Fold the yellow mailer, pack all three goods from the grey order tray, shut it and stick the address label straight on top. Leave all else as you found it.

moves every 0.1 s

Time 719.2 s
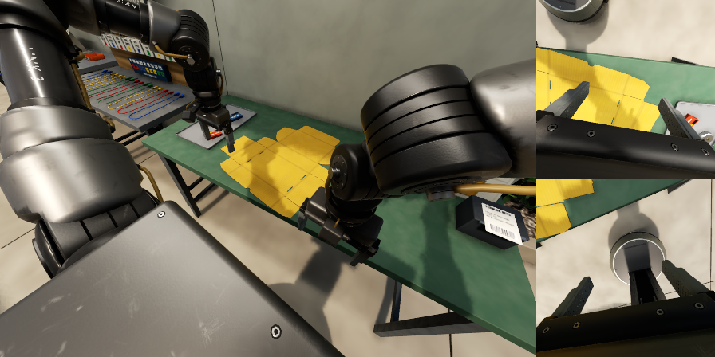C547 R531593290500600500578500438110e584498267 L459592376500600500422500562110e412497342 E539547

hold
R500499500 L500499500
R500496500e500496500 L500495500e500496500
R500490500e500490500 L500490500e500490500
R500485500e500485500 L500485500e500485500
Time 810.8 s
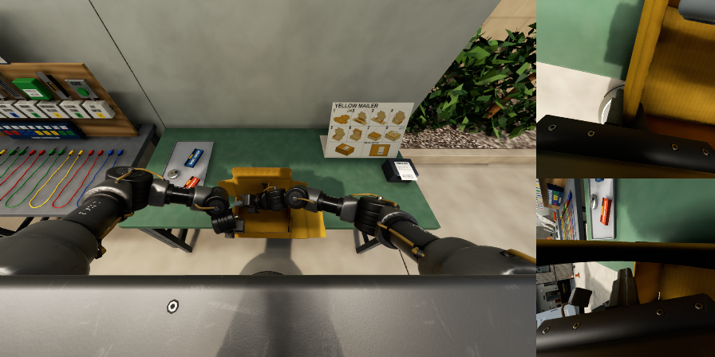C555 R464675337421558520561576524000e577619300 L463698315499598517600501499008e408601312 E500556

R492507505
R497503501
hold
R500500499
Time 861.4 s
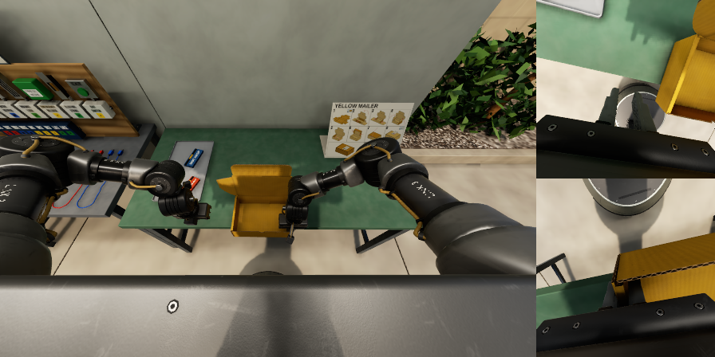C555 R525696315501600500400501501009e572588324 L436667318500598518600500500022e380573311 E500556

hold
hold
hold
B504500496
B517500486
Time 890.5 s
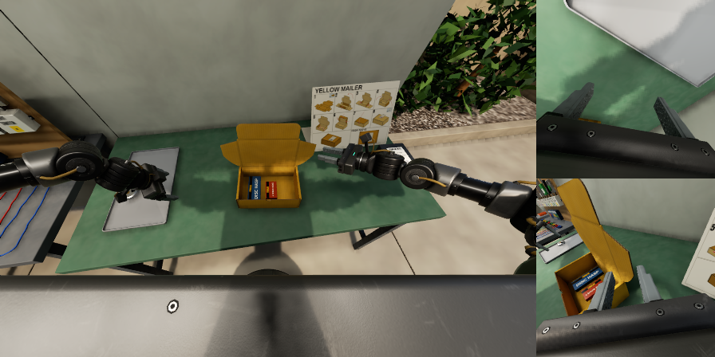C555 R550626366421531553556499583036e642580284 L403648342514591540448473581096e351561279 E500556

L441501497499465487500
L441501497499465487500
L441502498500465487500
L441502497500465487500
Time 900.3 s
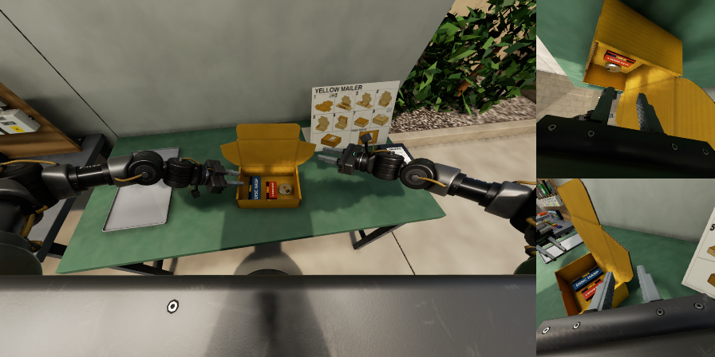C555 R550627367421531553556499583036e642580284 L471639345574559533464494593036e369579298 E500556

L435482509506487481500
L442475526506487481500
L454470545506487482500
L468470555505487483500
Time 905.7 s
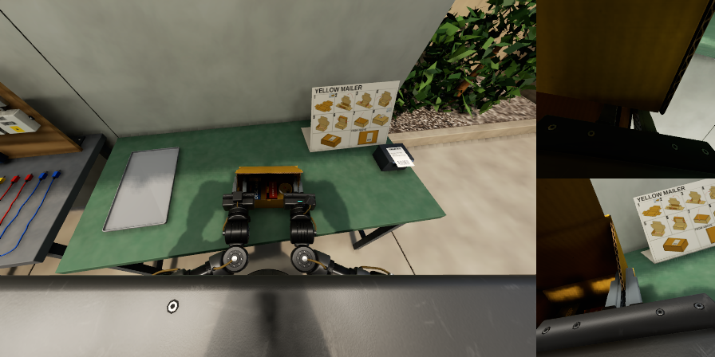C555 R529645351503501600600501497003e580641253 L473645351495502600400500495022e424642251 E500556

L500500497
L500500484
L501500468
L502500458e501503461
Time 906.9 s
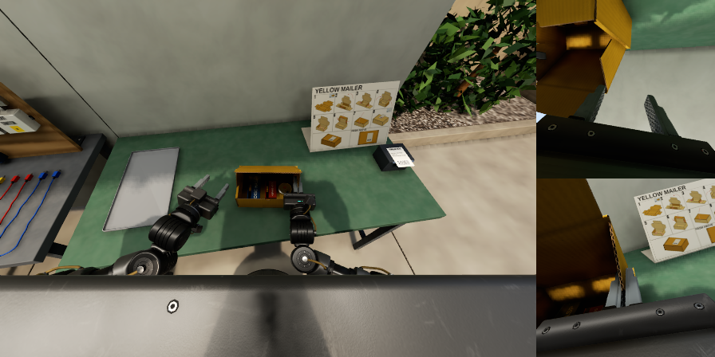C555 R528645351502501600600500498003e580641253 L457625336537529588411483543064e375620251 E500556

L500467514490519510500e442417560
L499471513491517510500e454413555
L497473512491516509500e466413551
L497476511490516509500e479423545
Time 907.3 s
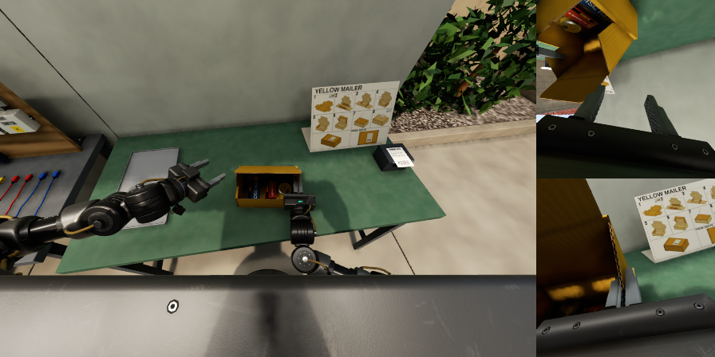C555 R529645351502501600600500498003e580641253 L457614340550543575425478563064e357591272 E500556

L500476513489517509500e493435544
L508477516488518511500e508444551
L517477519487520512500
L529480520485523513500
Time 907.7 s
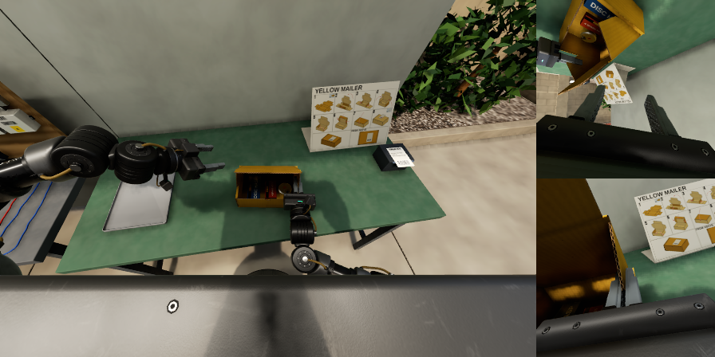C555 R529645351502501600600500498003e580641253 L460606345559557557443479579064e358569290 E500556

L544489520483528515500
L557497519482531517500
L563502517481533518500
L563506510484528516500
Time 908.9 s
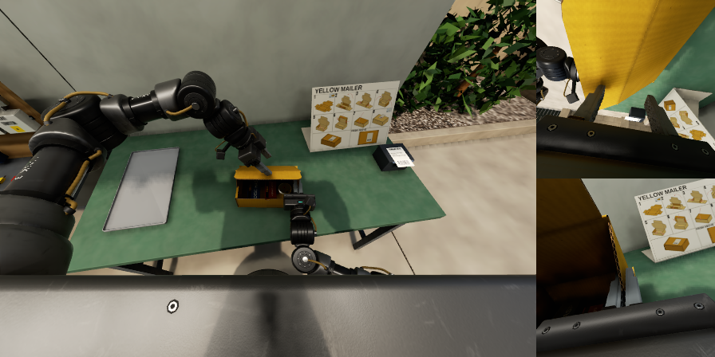C555 R529646351502501600600500498003e580641253 L501619344554584501498501600064e406561328 E500556

L500526490
L500526493
L499524498
L499521503
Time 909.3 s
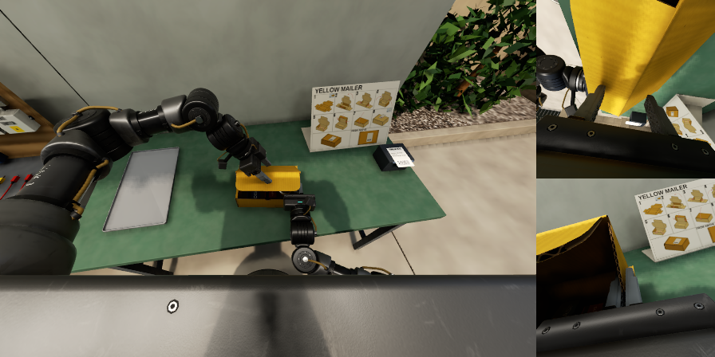C555 R529646351502501600600500498003e580641252 L501627342554584501498501600063e405568326 E500556

L499518506
L500515506504500501490
L500509505512500501500
L500505505518500501484
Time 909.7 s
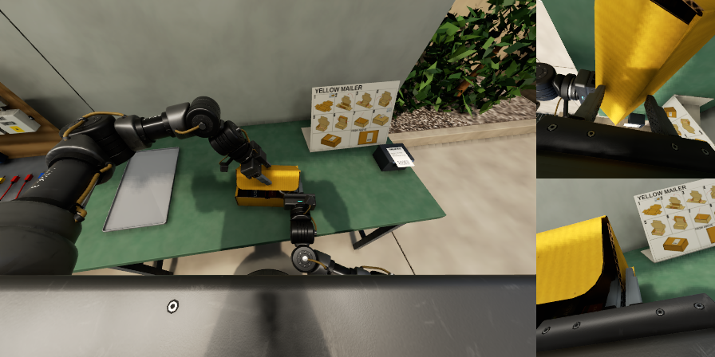C555 R529646351503502600600499497003e580641253 L501631344553584508498492600057e405571325 E500556

L499503504519500500500
L499504502516500500490
L499504503515500500500
L499504503512500501500
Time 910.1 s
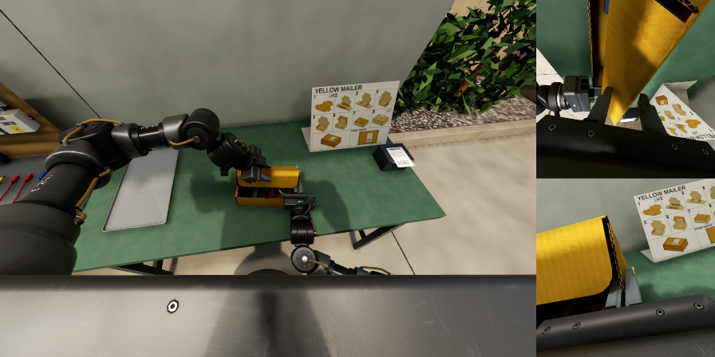C555 R529646351503501600600499497003e580641253 L501631346553581525498471596041e403574324 E500556

hold
L499503502
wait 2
R499499500500500500515
hold
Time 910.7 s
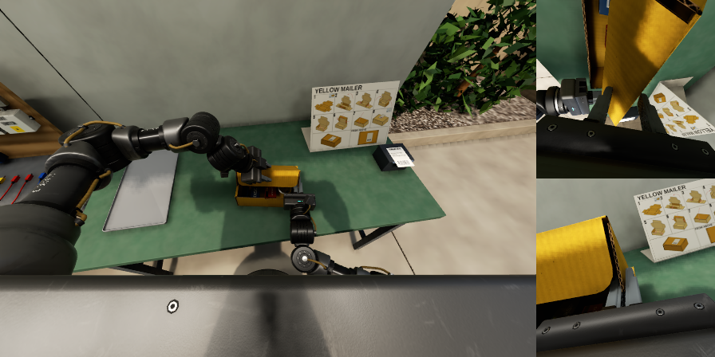C555 R529645351503502600600499497003e580641253 L501631346553580528498468595041e403575323 E500556

hold
hold
hold
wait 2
R501501501
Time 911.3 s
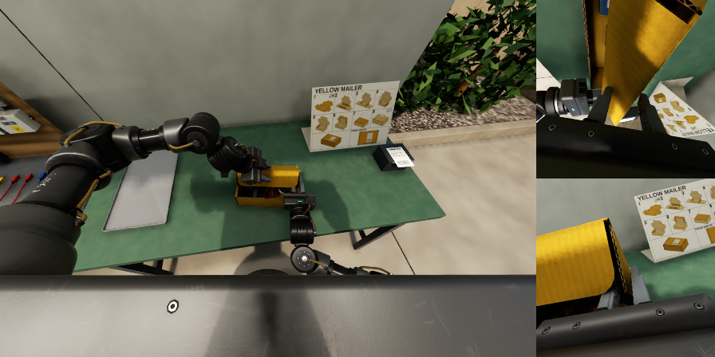C555 R528645351503502600600499497018e580641253 L501631346553580528498468595041e403575324 E500556

hold
R501501502
hold
hold
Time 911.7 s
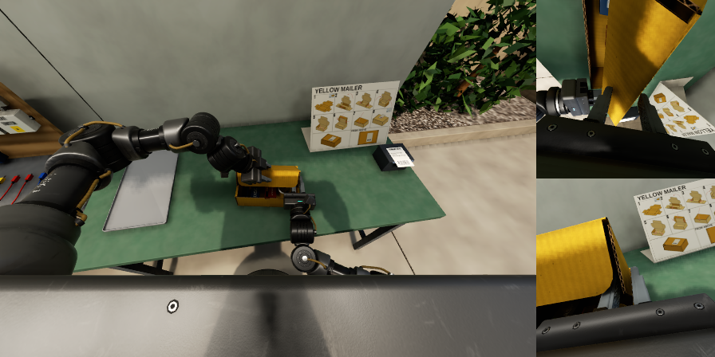C555 R529645351503502600600499497018e580641253 L501631346553580528498468595041e403575324 E500556

hold
R499500480
R499500459e501504464
R498500444e501504449
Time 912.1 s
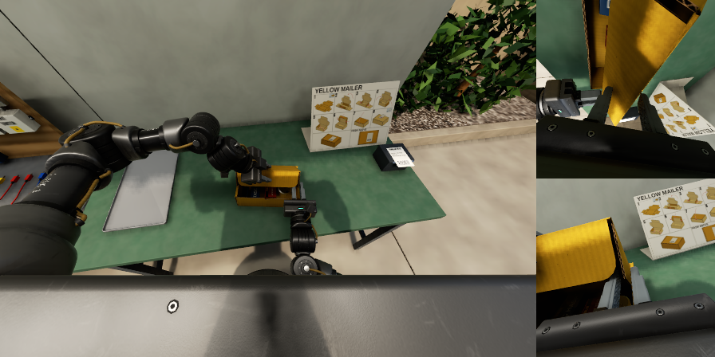C555 R529645342502502600600499498018e580641247 L501632346553580528498468595041e403575323 E500556

R500498447501500500506e500501447 L499502501501500500500
R506495462 L498506502505502500503
R514493478 L497512502510505500500
R520491490 L497520498517504500500e486526485
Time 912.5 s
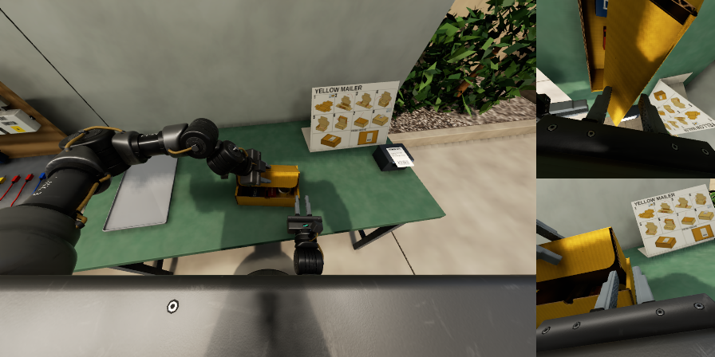C555 R532643329502501600600499498024e583641232 L501634346554578532502460592045e401577322 E500556

R520491493500500502500 L498525493522502499500
R520490494498500513500 L499527488524500499500
R520490495496499525500 L499526488522500499500
R521490497495498534500 L498523491518499500500
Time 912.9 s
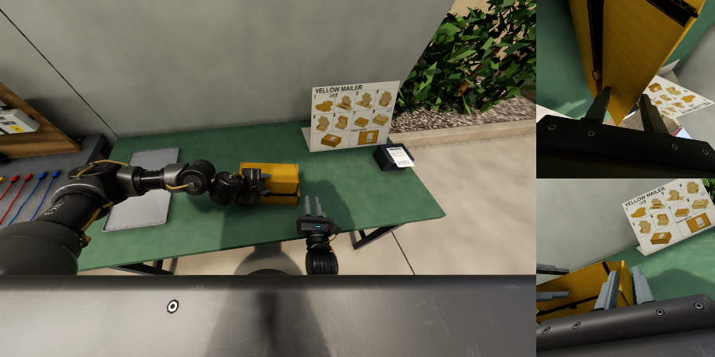C555 R539639326501505600598520498024e591639229 L501643342556565552502436577046e396594311 E500556

R521491500495498536500 L498519494513499500508
R517493501496498531500e527490503 L498512497501499500500
R513495502497499523500 L499506498487500500500
R509496503497499518500 L499501499478500501500
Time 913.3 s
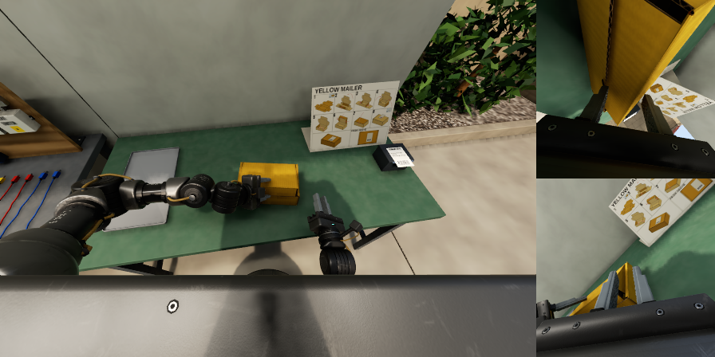C555 R545637326496510599584555498024e601636229 L501647340556566550502438579054e394601306 E500556

R509497504497499518500 L498502498475500502504
R512495504497499523500 L497504496473500502500
R516493505496498530500 L498505494472499502500e514473523
R518491507495498535500 L498508493474499502500e513480517
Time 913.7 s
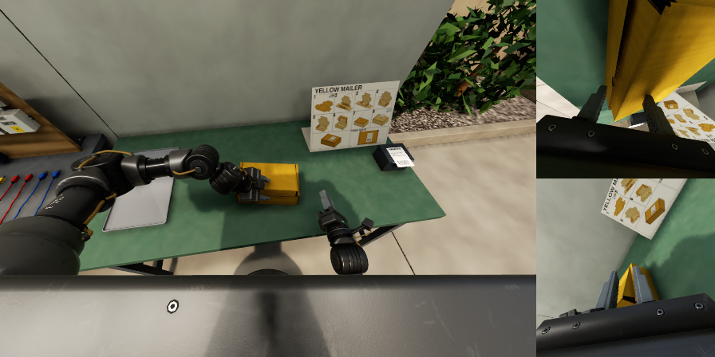C555 R550635328490512599562579496024e609632231 L500648338554580526503468595058e399590316 E500556

R520491508494498538500 L499511494480500502500
R520490507494498539500 L499512496486500501500
R519490506494497538500e543469515 L499511497491500500500
R515491505496498532500e535473514 L500509498495500500500
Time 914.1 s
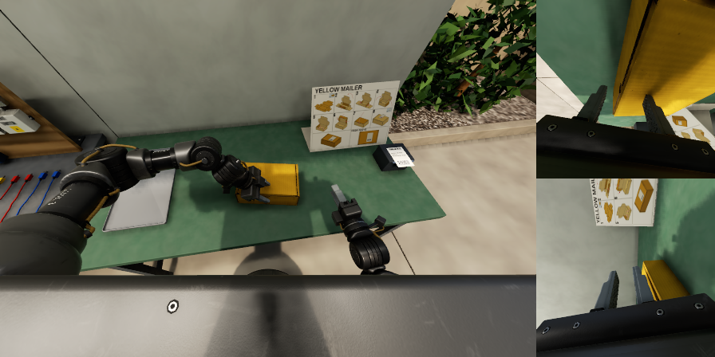C555 R558631331481513597517598490024e624622236 L500652337554583511503485599058e402588318 E500556

R511494504497498524500e524479510 L500508499
R506497503498499514500 L500505500
R504498501 L500503500499500500472
L498490501498500501500
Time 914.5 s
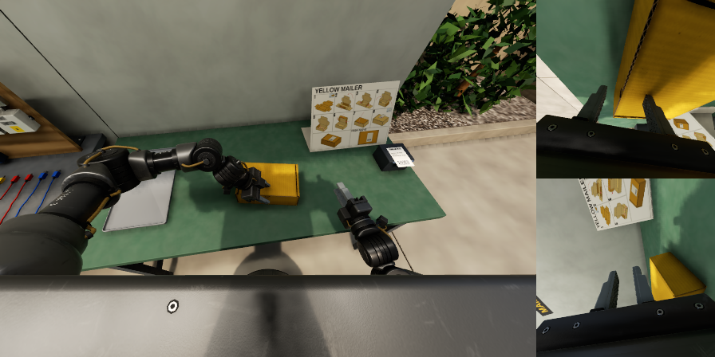C555 R560630331478512597500599488024e631617238 L500654337554584510503486599058e403589317 E500556

R500500500500500500500 L495473501496500501500
L486462506495500502500
L475465510494500502500
L465471515493500502500
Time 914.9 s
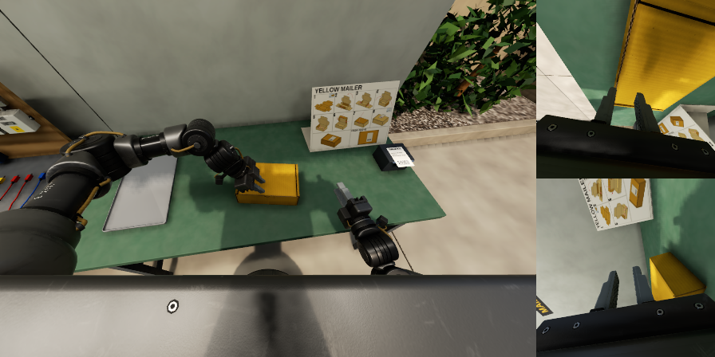C555 R560630331478512597500599488024e631617238 L494641339552585505503493600030e400580320 E500556

L461476516493500502500
L465482514494500501500
L475487511496500501500
L486493506
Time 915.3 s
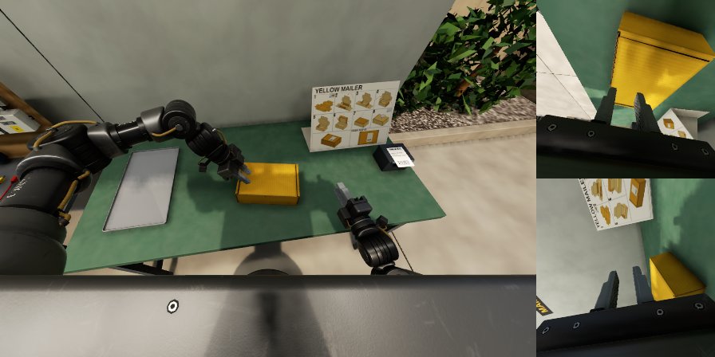C555 R560630331478512597500599488024e631617238 L482635344551586499503500600030e392573319 E500556

hold
hold
L500500500
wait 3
R500499499
hold
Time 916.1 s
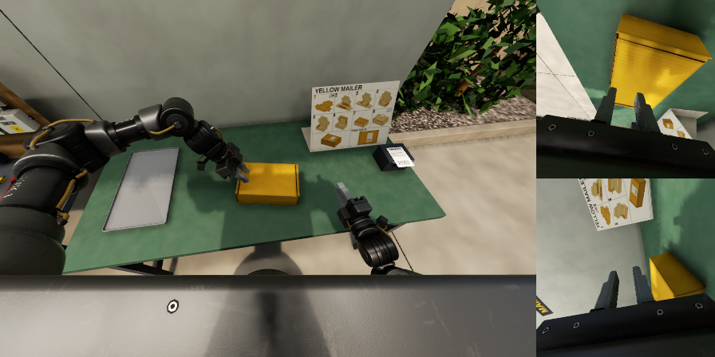C555 R560630331478512597500599488024e631617238 L481635344550586499503500600030e392572319 E500556

hold
hold
B500500498
B500500486
B500500468
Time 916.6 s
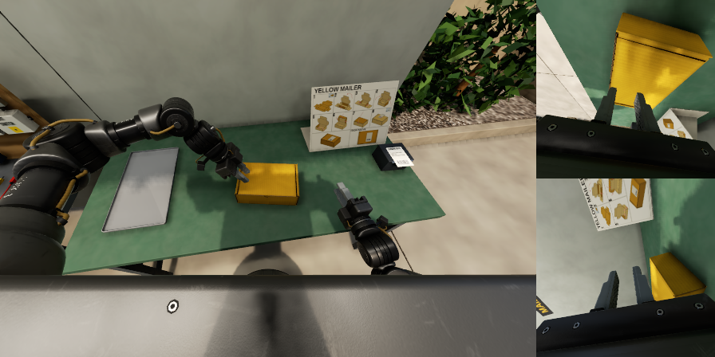C555 R560630331478512597500599488024e631617238 L481635344550586499503500600030e392572319 E500556

R501500499 B500500454
B500500454
L502500500 B500500464
L500500500
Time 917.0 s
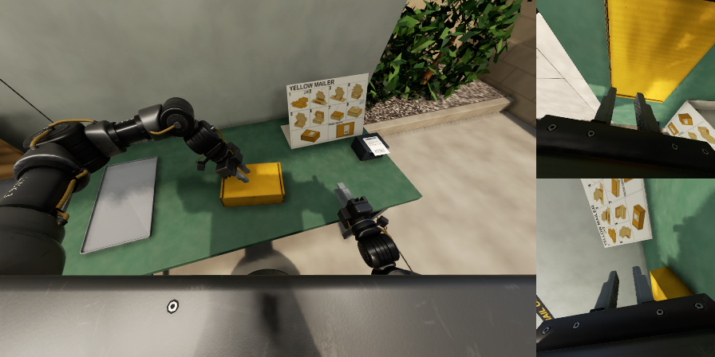C555 R560630331478512597500599488024e630616238 L481634344550587498503500600030e391572319 E500556

R497500501 L497500500
hold
hold
hold
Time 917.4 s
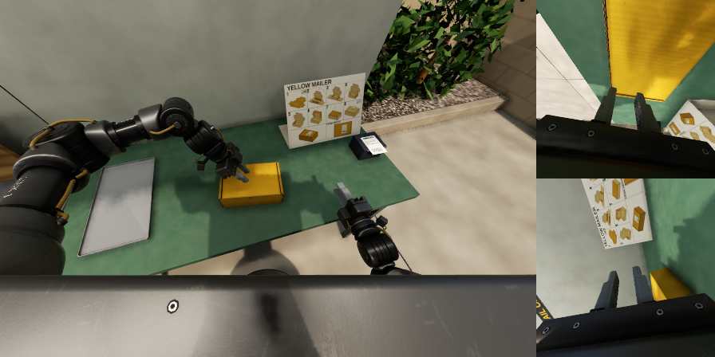C555 R560630331478512597500599488024e631617238 L481635344550586499503500600030e392572319 E500556

hold
hold
hold
R520505513500499500500
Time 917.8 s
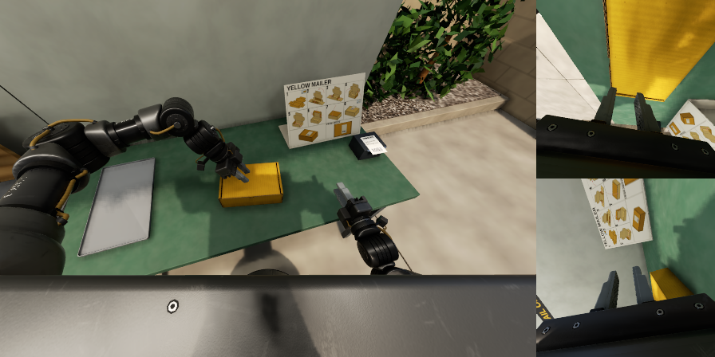C555 R560630331478512597500599488024e631617238 L481634344550586499503500600030e392572319 E500556

R541511527500498500500
R557514537500498499500
R557516537500498500500
R556515537500498500500
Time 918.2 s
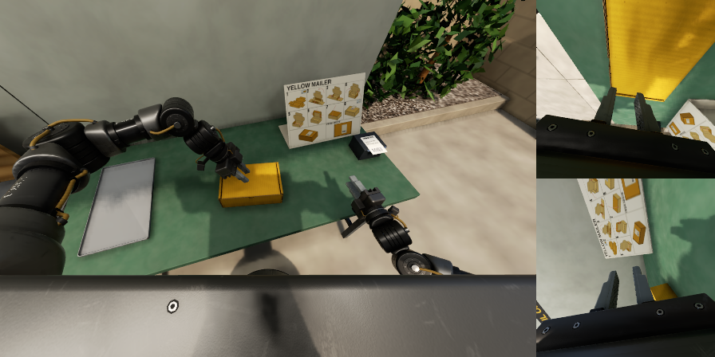C555 R577635343475512596501599488024e642603244 L481635344550587499503500600030e391572319 E500556

R555514536500497500500
R556513536499497499500
R556514536
R557515537499498499500e503491517
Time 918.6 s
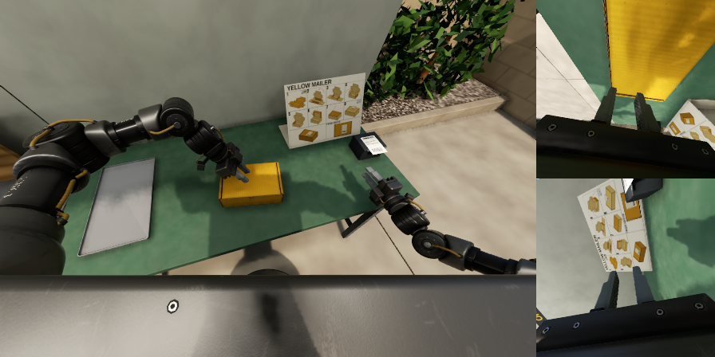C555 R598640357472512595502599488024e647595249 L481634344550586499503500600030e392572319 E500556

R555515536500498500500e499497519
R555515536500498499500
R555515536500498499500
R554516538
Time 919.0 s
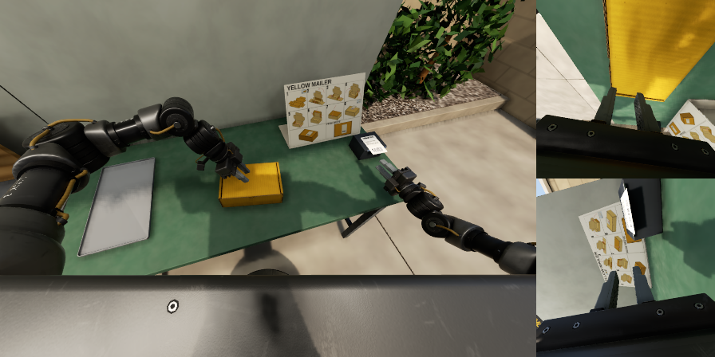C555 R619645371469512594503599489024e645596257 L481634344550586499503500600030e392572319 E500556

R550517538499499500500
R532518533e474522530
R514516526e476520524
R501511514
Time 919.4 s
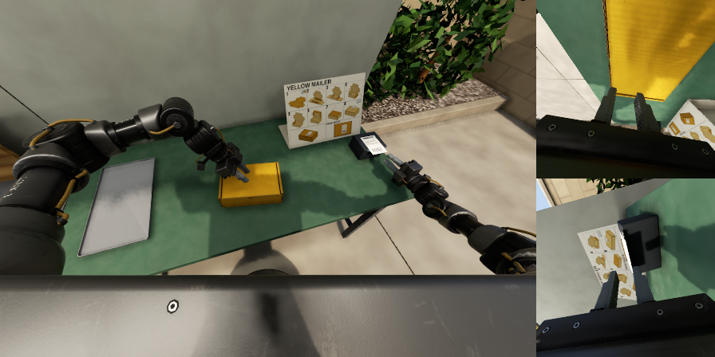C555 R632652383467512594502599488024e636604268 L481635344550587499503500600030e391572319 E500556

R499504506
hold
hold
hold
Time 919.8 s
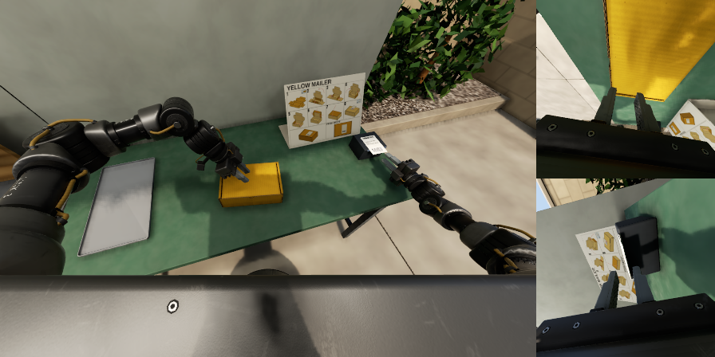C555 R632653385468512594503599488024e635605270 L481634344550586499503500600030e392572319 E500556

R498502507
R495502515
R493503521
R494503521
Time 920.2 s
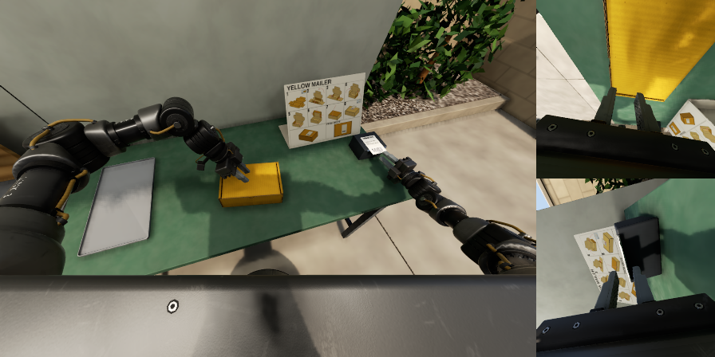C555 R631653389468512594503599488024e632606274 L481634344550586499503500600030e392572319 E500556

R495503518
R496501514
R497501508
hold
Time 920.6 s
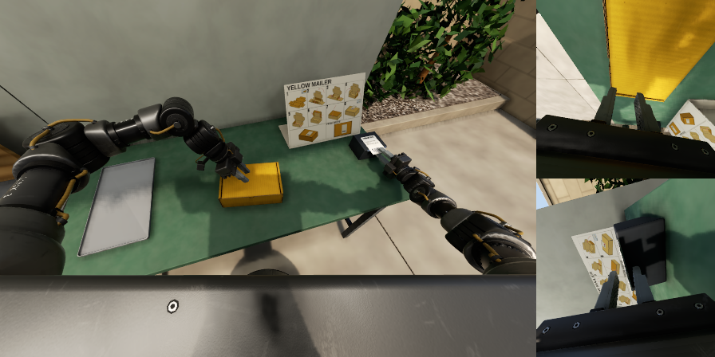C555 R629654395468512594503599488024e627607280 L481634344550586499503500600030e392572319 E500556

hold
R500499500500500500476
hold
hold
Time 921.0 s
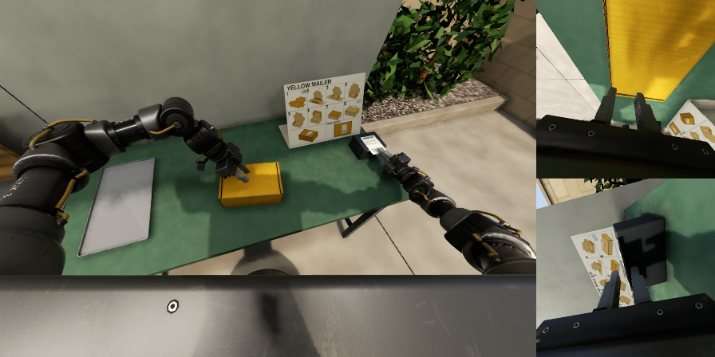C555 R629654395468512594503599488011e627607280 L481634344550586499503500600030e392572319 E500556

hold
hold
R501500498
R501497495
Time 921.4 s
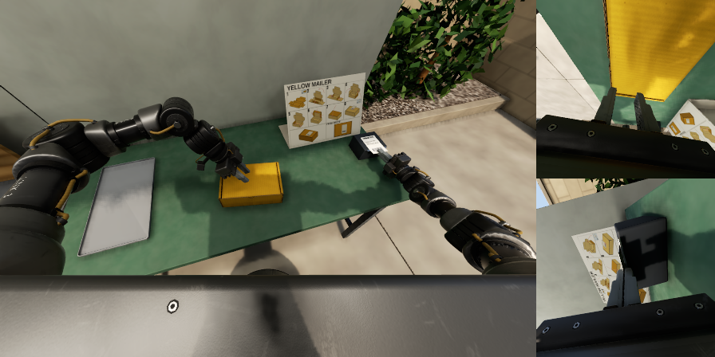C555 R629654395468512594503599488000e627607280 L481634344550586499503500600030e392572319 E500556

R502492492
R502486490
R503478491
R502471493
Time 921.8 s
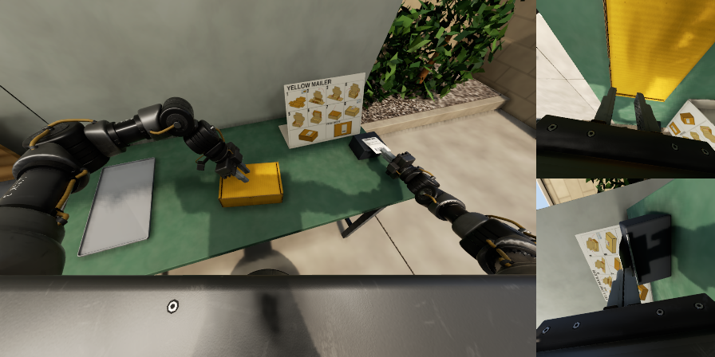C555 R630649392468512594503599488000e633604275 L481634344550586499503500600030e392572319 E500556

R501466494
R500465494e522477485
R501465494e521476487
R501467495
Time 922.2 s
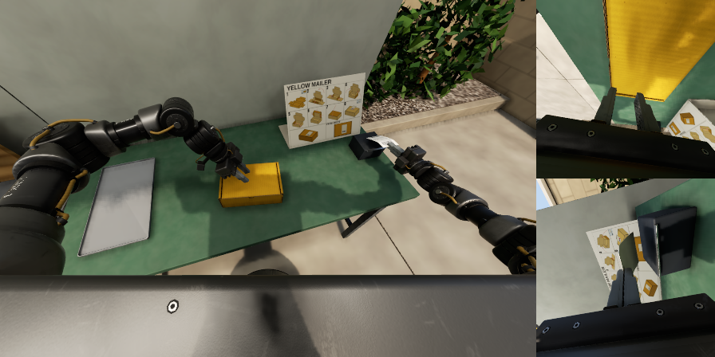C555 R630636390468512594503599488000e642596268 L481634344550586499503500600030e392572319 E500556

R501478497
hold
R500499500500500500500
hold
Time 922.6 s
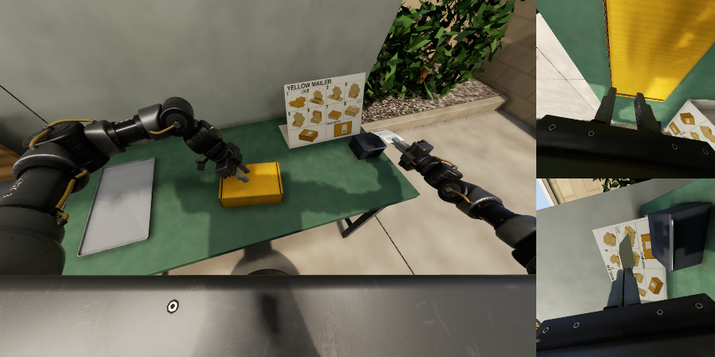C555 R631631389468513594503599488000e645592266 L481634344550586499503500600030e392572319 E500556

hold
hold
R477500493500501500500 L496501507500499500489
R455500486 L492503514500498500500
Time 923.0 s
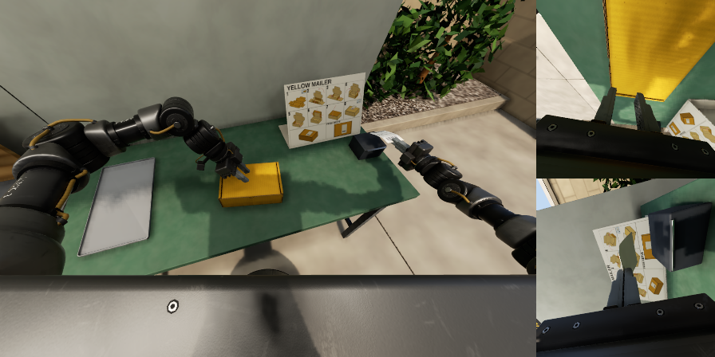C555 R629631388469512594503599488000e645592266 L481634345550587499503500600030e391572319 E500556

R439500481500502500500 L489504519500497500500
R439498481e498508490 L488504519500496500500
R437500481500502500500e495511494 L488504519500496500500
R438500481500502500500e491515497 L488504519500496500500
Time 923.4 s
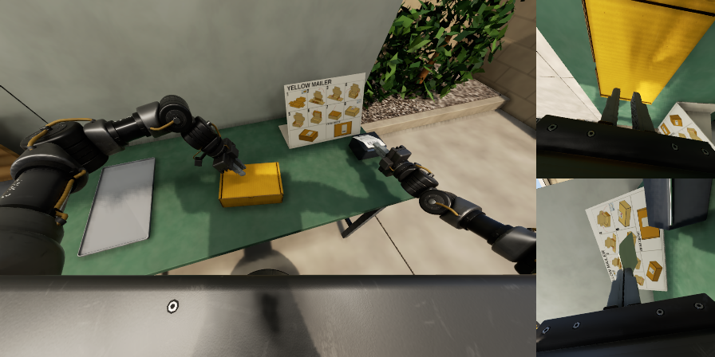C555 R606631381471513595503599488000e645595261 L477636352550586501499500600019e391572319 E500556

R438501481500502500500e487521498 L489504519500497500500
R439500482501502500500e483525500 L489503520500497500500
R438500481 L489503519500497500500
R439500482500502500500 L489503518500496500500
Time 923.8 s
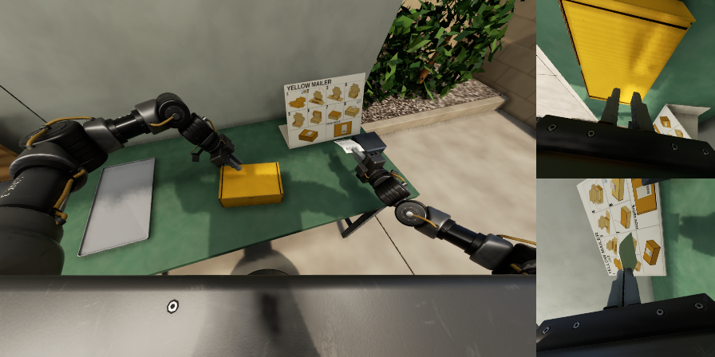C555 R583631374474512596502599488000e639604261 L472637359550586502495500600019e391571319 E500556

R438500481 L491503515
R439500481500502500500 L494502511
R438500481e458538502
R438500482500502500500e452539502
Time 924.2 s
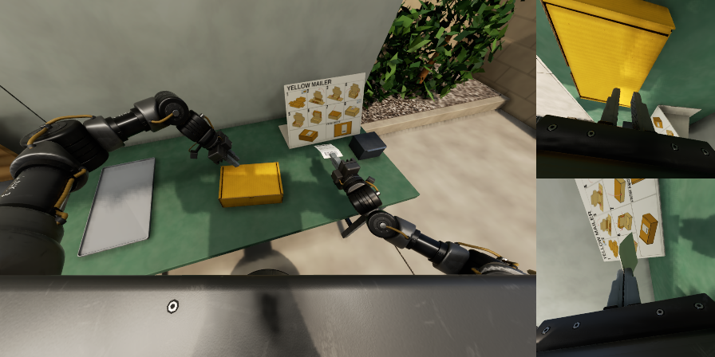C555 R559631367476513596502599488000e625618261 L470638364550586504492500600019e391571319 E500556

R439500482500502500500e446539500
R439500481500502500500e440538496 L499501500500499500500
R438500481501502501500e435535494
R438500481500502500500e431531492
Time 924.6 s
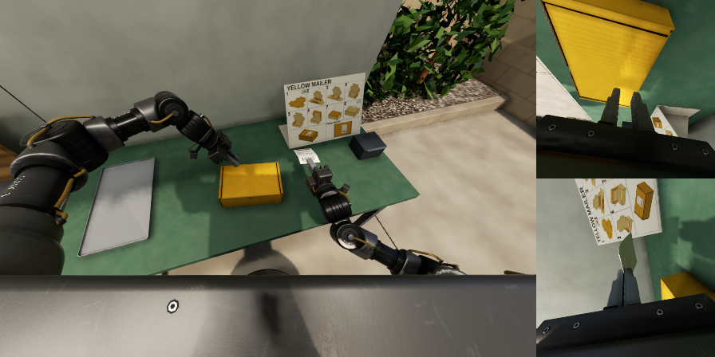C555 R536631360478512597502599488000e604632260 L470639364550586504491500600019e391571319 E500556

R438500481500502500500e429527491
R439501481500502500500e429521489
R439503482500502500500e430515488
R440507482500502500500e433510486
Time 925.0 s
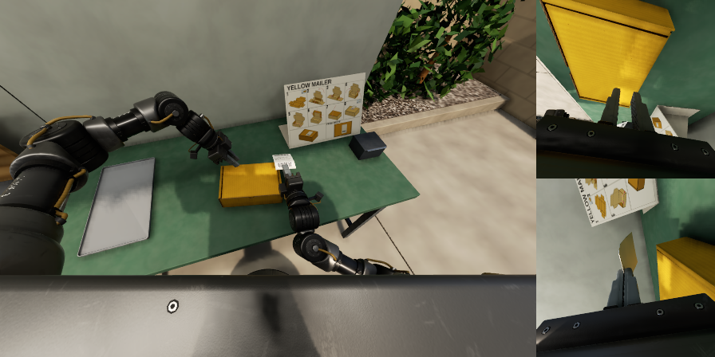C555 R513631353481512597501599488000e578641256 L470638364550586504491500600019e391571319 E500556

R441515482500502500500e440505486
R446522483e449502487
R457521486e462499490
R470516491
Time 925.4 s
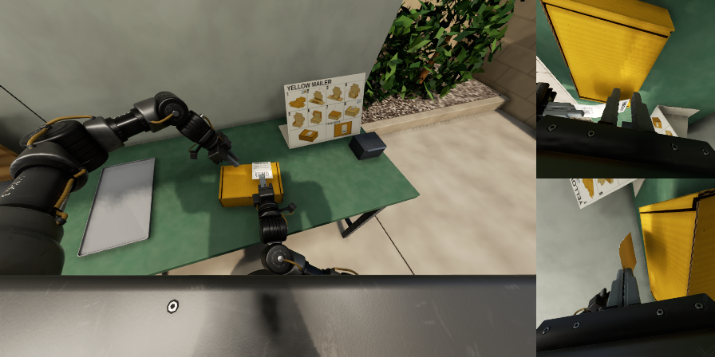C555 R492638347483512598501599488000e557642251 L470639364550586504491500600019e391571319 E500556

R485509495
hold
hold
hold
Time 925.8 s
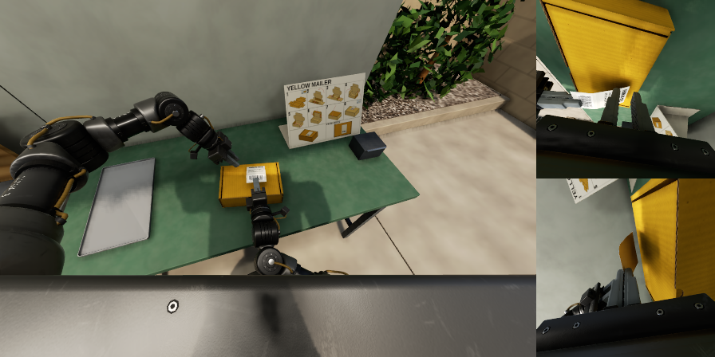C555 R488640345483512598501599488000e554642250 L470639364550586504491500600019e391571319 E500556

R498505502
R495511503500499500500 L503500500
R495516500 L517503499
R498518496 L534507499
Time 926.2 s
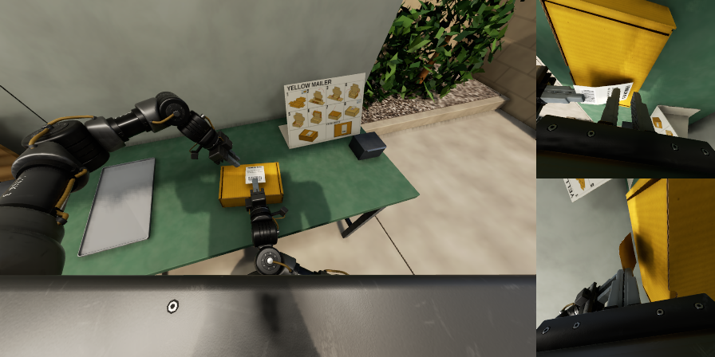C555 R487644346482512598501599488000e554642250 L471639364550586504491500600019e393571320 E500556

R501518494 L545510499
R502515494 L547512499
R501510496 L541520499
L534527499
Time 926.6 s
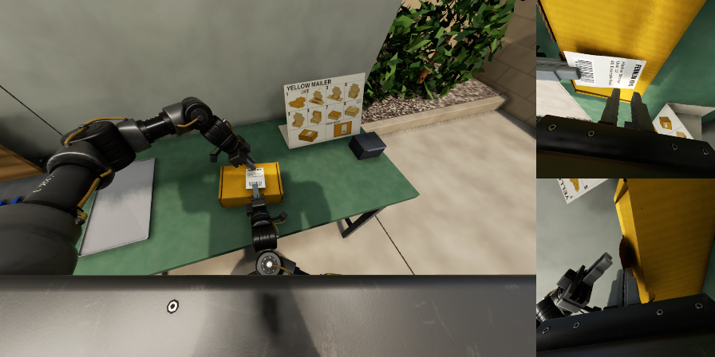C555 R487649344482512598501599488000e554642248 L488644364550586504491501600019e405576324 E500556

R499501500 L519526500
L509519501501500500500
L501512501
R500500500500500500513 L500508500
